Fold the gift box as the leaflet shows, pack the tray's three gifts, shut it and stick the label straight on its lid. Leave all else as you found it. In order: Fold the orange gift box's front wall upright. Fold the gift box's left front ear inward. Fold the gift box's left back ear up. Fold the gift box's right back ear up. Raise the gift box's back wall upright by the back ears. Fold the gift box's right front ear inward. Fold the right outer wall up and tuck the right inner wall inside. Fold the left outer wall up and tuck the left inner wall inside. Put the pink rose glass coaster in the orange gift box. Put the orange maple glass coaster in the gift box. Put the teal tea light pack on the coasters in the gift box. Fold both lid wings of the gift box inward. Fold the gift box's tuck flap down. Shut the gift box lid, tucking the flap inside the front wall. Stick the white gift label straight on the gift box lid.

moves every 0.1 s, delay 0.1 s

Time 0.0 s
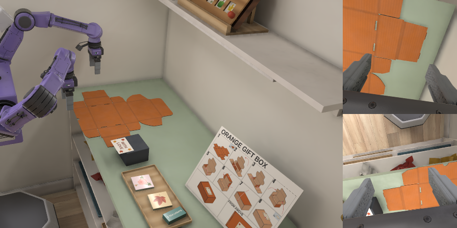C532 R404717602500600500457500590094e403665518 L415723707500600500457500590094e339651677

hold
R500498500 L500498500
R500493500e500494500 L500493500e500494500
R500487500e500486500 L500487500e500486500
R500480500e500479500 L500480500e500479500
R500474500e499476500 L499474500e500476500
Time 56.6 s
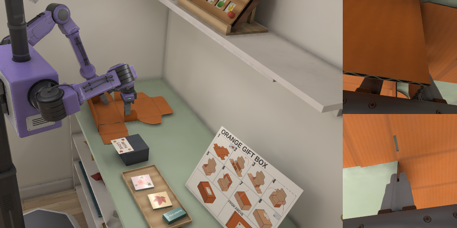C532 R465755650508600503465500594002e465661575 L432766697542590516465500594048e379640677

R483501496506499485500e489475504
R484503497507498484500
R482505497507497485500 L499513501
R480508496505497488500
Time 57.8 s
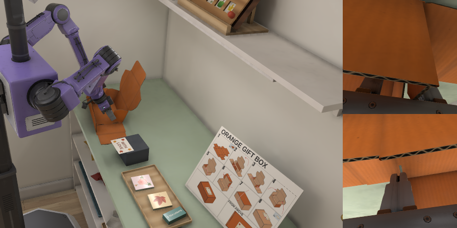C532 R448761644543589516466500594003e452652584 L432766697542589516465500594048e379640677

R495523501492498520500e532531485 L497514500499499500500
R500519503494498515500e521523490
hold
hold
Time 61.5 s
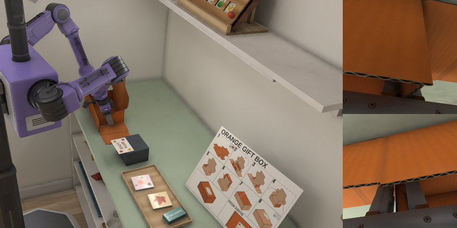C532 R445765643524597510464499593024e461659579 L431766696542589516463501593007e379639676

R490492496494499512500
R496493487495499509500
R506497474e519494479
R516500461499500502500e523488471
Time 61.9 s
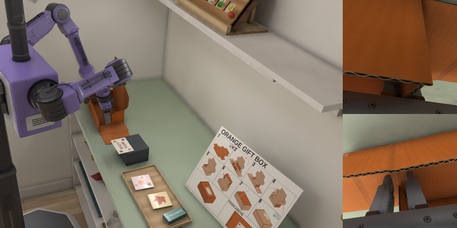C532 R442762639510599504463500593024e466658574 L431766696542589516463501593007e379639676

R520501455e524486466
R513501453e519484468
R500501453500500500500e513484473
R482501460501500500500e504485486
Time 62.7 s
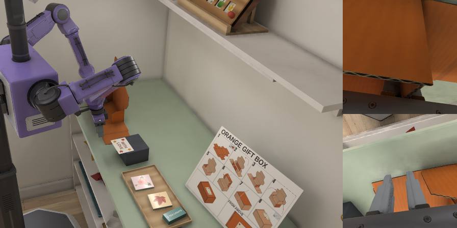C532 R434762612510599508463496593024e469650566 L431766696542589516463500593007e379639676

R479501538e484509524
R490501533502500501500
R496501519
hold
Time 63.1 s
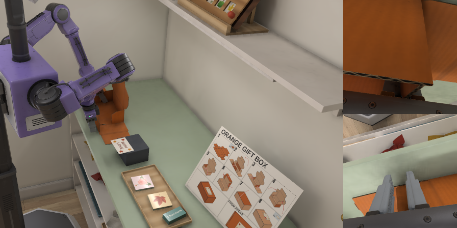C532 R427763623510599511463493593024e465652572 L431766696542589516463500593007e379639676

R501501503500500500500
hold
R501501503500500500476
R506504506500499500500
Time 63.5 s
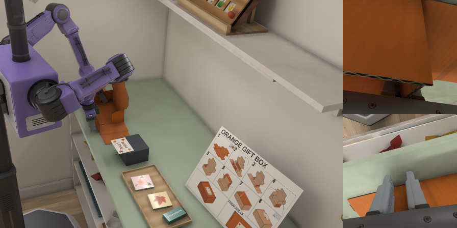C532 R426762623510599512463493593023e465652573 L431766696542589516463500593007e379639676

R513508511
R521509514502498501500
R526507513505499504500e518510483
R525504517507499506500e520512480
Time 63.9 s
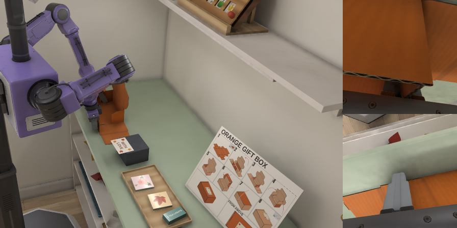C532 R431764626509599514461491592000e468655570 L431766696542589516463500593007e379639676

R521503524508499506500e516514484
R518502533507499507500e510516491
R518500540505499508500e508520494
R511500540502499512500
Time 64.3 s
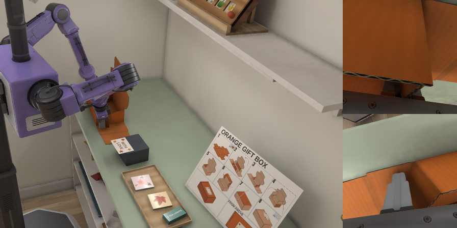C532 R439765634501597523461479590000e473661565 L431766696542589516463500593007e379639676

R501502534500498517500
R489503526498498520500
R481503518498498519500
R479503512498498517500
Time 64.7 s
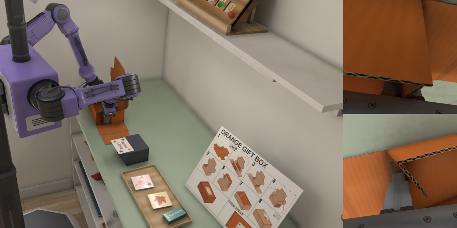C532 R439765645479595523465471589000e474672565 L431766696542589516463500593007e379639676

R480502507498498514500
R486502505499499510500
R491501504
R504501502500501497500e501498498
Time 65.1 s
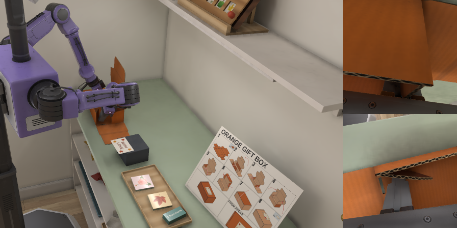C532 R432765647464591521468467589000e474678565 L431766696542589516463500593007e379639676

R518501500501501488500
R525501497502502484500
R521501494502502486500
R516501493501502488500
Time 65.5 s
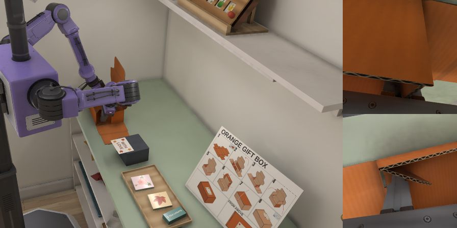C532 R437765646477595523465470589000e474671565 L431766696542589516463500593007e379639677

R515500493501501489500
R518498483498501490500
R524495468494500493500e509481482
R530495455491500495500e514482471
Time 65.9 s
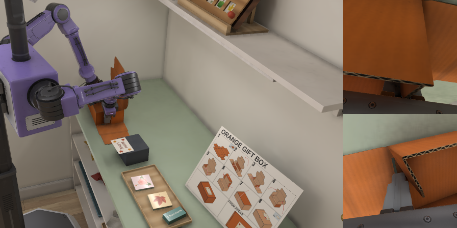C532 R443764640491597523463475589000e475663562 L431766696542589516463500593007e379639676

R532497449490500496500e515483466
R532499448490500497500e513483466
R531500449489500497500e511486468
R531501451489500497500e509489469
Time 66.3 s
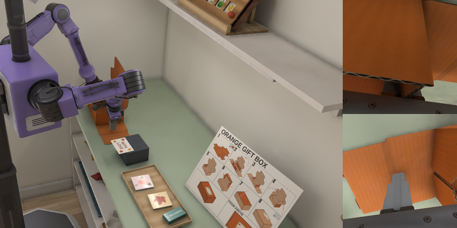C532 R454762620496599512462487592000e479657550 L431766696542589516463500593007e379639677

R529502454490500496500e507490471
R523508464492500497500e505496480
R515515477e503504491
R508516490497500499500e502507499
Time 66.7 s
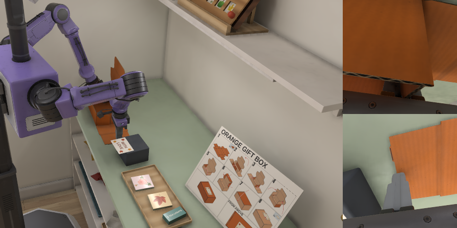C532 R462764603500600502462498592000e481655541 L431766696542589516463500593007e379639677

R504510498498500500500
hold
hold
hold
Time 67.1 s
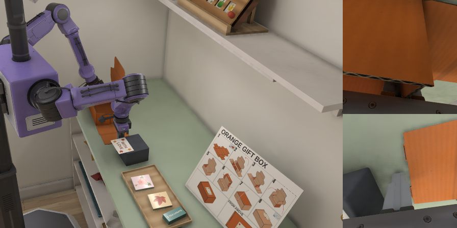C532 R464767601500600500462500592000e482657541 L431766696542589516463500593007e379639676

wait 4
R499502502
R498504501499501500500
R498506502
R498506504
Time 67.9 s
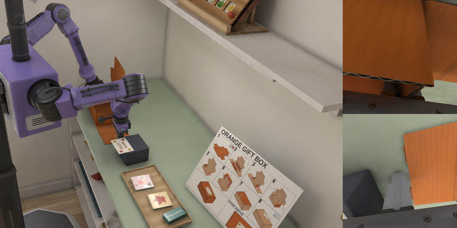C532 R463768601500600500463500593000e482657542 L431766696542589516463500593007e379639676

R498504506500500500500
R498502508
R498502510
R499502510
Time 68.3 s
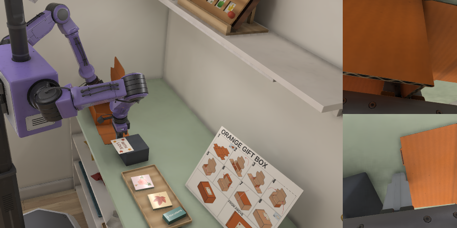C532 R462768603500600500462500593000e481657544 L431766696542589516463500593007e379639677

R499500507
R500498506
R500492507
R499487507
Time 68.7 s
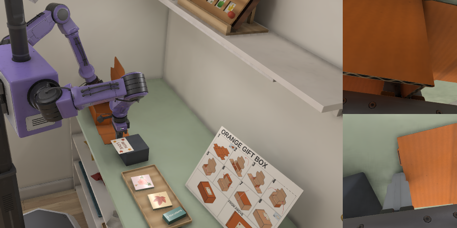C532 R462767603500600499462501593000e481656545 L431766696542589516463500593007e379639677

R498481509e499491495
R497479511e499489494
R496476515e497489498
R495476518
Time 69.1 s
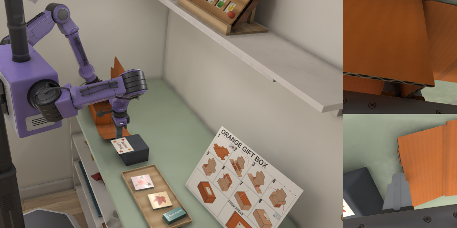C532 R461759605500600499463501593000e480652544 L431766696542589517463500593007e379639677

R493477522
R491480526
R489485531
R488492535e492501523
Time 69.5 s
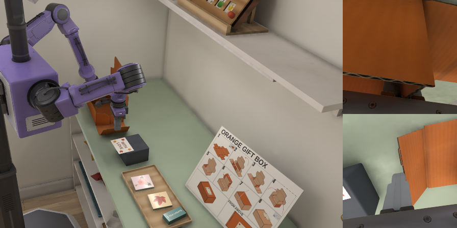C532 R458751612500600499463501593000e477648548 L431766696542589517463500593007e379639676

R487502536e491508528
R488508534e492511526
R493508520
R499505506
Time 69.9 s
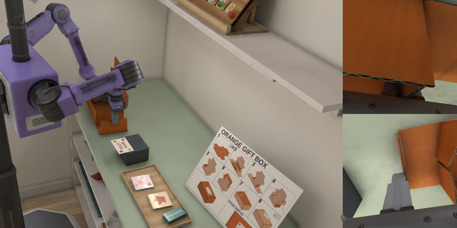C532 R454752623500600499463501593000e475651557 L431766696542589516463500593007e379639676

hold
hold
R502502502
hold
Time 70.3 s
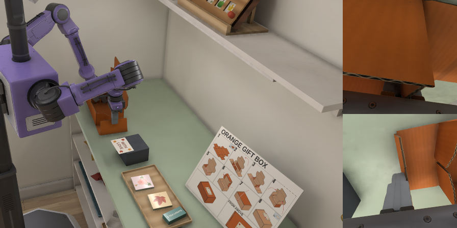C532 R454752622500600500462500593000e475651556 L431766696542589516463500593007e379639676

hold
R507515492498500499540
R512527482497500499540
R512536480497500499540
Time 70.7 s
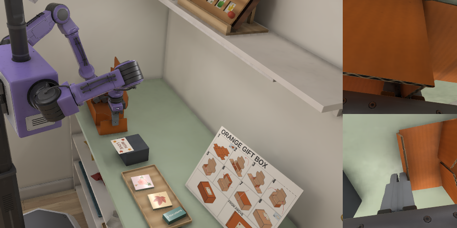C532 R456756619501600498463502593033e476652556 L431766696542589516463500593007e379639676

R508536487499500500515e506518498
R504530495e504517501
R501521501e502514503
R500512505
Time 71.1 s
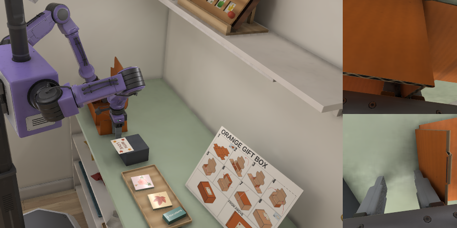C532 R458767615501600498463502593048e477658556 L431766696542589516463500593007e379639677

R499507507
R498505508
R497504509
R498502509501500501500
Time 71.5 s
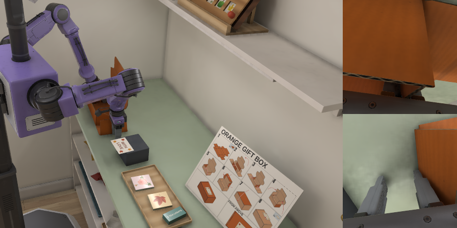C532 R457768615501600498463502593046e477659557 L431766696542589517463500593007e379639677

R498499509502500502500
R498495509505500503500
R498491509508500504500
R497487511512500505500
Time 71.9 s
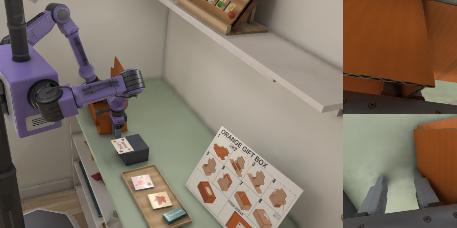C532 R457766616499600503463497593046e478658554 L431766696542589517463500593007e379639677

R496485513514500506500
R495481517516500507500e510500471
R493478520516500508500e510503470
R492479524516500508500
